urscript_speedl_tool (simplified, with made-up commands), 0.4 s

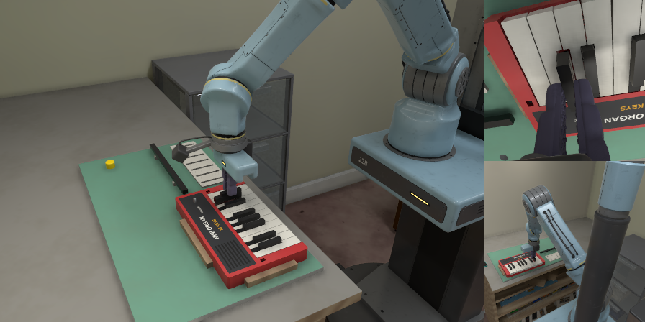R -24 449 692, -1 100 0, 46 0 -89, 8. Base. Camera 514, 0 49 87, 100 0 0

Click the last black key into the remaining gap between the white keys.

speedl(in_tool([0.000, 0.000, 0.008, -0.01, 0.02, 0.00]), a=5)
rq_move(255)
set_base([0.000, 0.000, 0.000])
